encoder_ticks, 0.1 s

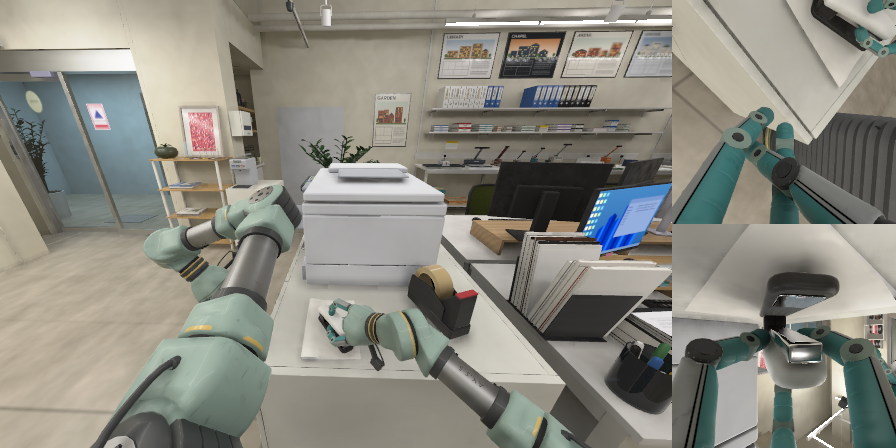R joints 69 -19 -81 73 -127 46 108, 402 410 52, 3 86 -51, -86 29 43, 27, tips 0 -23 146, 19 9 146, -18 9 145. L joints 114 39 95 101 26 134 124, 231 576 82, 46 -41 -79, 48 -63 61, 26, tips 0 -34 130, 13 -13 155, -10 -5 154. Torso joints 299. Camera 89 72 512, 64 68 -37, 73 -68 0
2830,1834,1130,2879,607,2573,3280,27,0,-23,146,19,9,146,-18,9,145,3345,2487,3125,3198,2348,3569,3460,26,0,-34,130,13,-13,155,-10,-5,154,299

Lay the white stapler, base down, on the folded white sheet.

2825,1840,1128,2885,603,2571,3282,24,0,-22,146,18,8,145,-18,8,145,3345,2487,3124,3198,2348,3569,3460,27,0,-33,130,13,-13,155,-16,-8,155,299
